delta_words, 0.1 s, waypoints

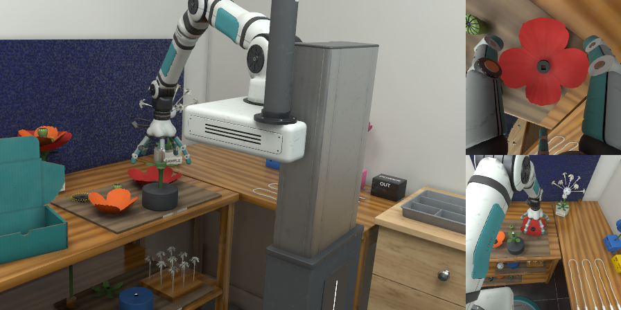R -224 533 1820, 0 100 0, 88 0 47, 158, tips 0 -100 141, 95 -31 141, 59 81 140, -59 81 141, -95 -31 141. Camera 641, 2 26 96, 100 -6 0

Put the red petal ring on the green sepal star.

R right 1 down 16 near 1t500500501i500500500m500500500r500500500l500500499
